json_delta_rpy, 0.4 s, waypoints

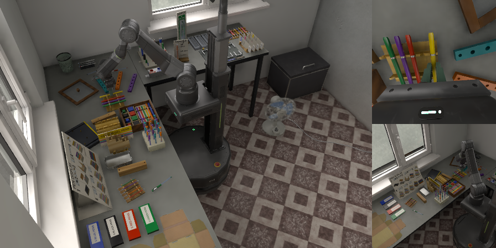R 487 -314 38, 0 0 -100, -7 -100 0, 10. Base. Camera 735 1463 1514, -28 -63 -72, -90 43 -2

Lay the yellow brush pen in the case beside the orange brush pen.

{"arm": {"position": {"x": -15.4, "y": 29.8, "z": 45.7}, "rotation": {"roll": -2.5, "pitch": 0.3, "yaw": -8.9}, "grip": 0.06}, "base": {"forward": 0.1, "left": -0.6, "turn_left": 0.0}}
